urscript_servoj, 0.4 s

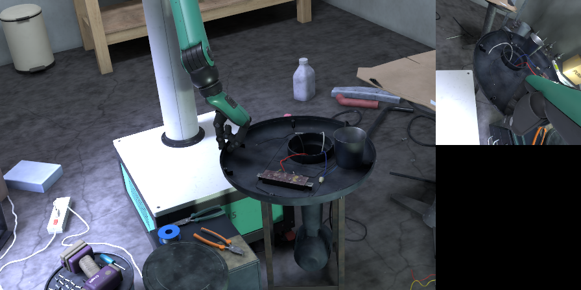R joints 12 -15 66 25 -38 -78, 299 2 478, -14 -25 -96, 68 68 -28, 0, tips 22 45 153, 24 69 155, 9 54 83. Camera 1606 -486 1303, -81 29 -51, 39 91 -11
servoj([0.2109, -0.2696, 1.1473, 0.4447, -0.6659, -1.3589])
rq_move(255)
set_thumb([0.022, 0.045, 0.153])
set_index([0.024, 0.069, 0.155])
set_middle([0.009, 0.054, 0.083])

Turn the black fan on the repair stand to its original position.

servoj([0.2204, -0.2432, 1.1266, 0.4539, -0.6650, -1.4354])
set_thumb([0.024, 0.072, 0.142])
set_index([0.030, 0.041, 0.143])
set_middle([0.009, 0.055, 0.079])
